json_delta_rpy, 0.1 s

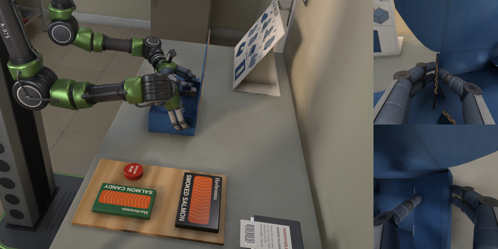R 550 -73 55, 35 29 -89, 14 -96 -25, 52, tips 0 -35 145, 12 34 147, -12 34 146. L 552 155 59, 91 -30 -27, -31 -95 1, 0, tips 0 8 144, 12 -6 146, -12 -6 146. Base. Camera 642 -1070 757, -6 81 -59, 99 12 7

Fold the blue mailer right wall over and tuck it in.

{"right": {"grip": 0.29}}
